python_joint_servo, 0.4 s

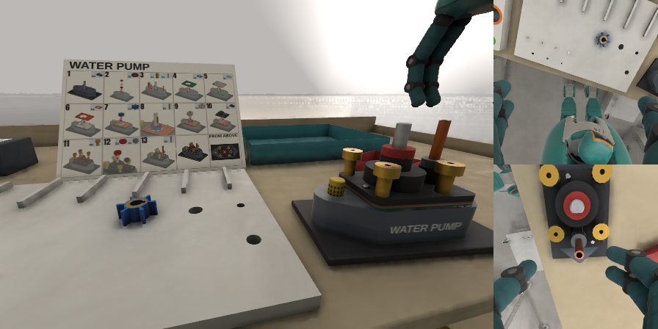R joints 70 116 -47 126 115 -88 57, 303 -397 183, -1 0 -100, 92 -39 -1, 72, tips 0 -50 146, 12 39 147, -12 39 147. L joints 131 45 -68 72 -62 115 -25, 435 65 398, 0 0 -100, 0 -100 0, 126, tips 0 75 145, 12 -74 147, -12 -74 147. Torso joints 469. Base. Head -29 18. Camera 189 -45 182, 83 -45 -31, -48 -88 0
right.servo_j([1.228, 2.033, -0.828, 2.202, 2.012, -1.540, 0.986])
right.gripper.move(0.072)
right.move_thumb(0.000, -0.050, 0.146)
right.move_index(0.012, 0.039, 0.147)
right.move_middle(-0.012, 0.039, 0.147)
left.servo_j([2.282, 0.786, -1.191, 1.263, -1.077, 2.006, -0.431])
left.gripper.move(0.126)
left.move_thumb(0.000, 0.075, 0.145)
left.move_index(0.012, -0.074, 0.147)
left.move_middle(-0.012, -0.074, 0.147)
torso.move(0.469)
base.move(0.000, 0.000, 0.000)
head.move(-0.499, 0.319)

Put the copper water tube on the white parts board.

right.gripper.move(0.039)
right.move_thumb(0.000, -0.033, 0.146)
right.move_index(0.012, 0.020, 0.147)
right.move_middle(-0.012, 0.020, 0.147)
head.move(-0.496, 0.317)
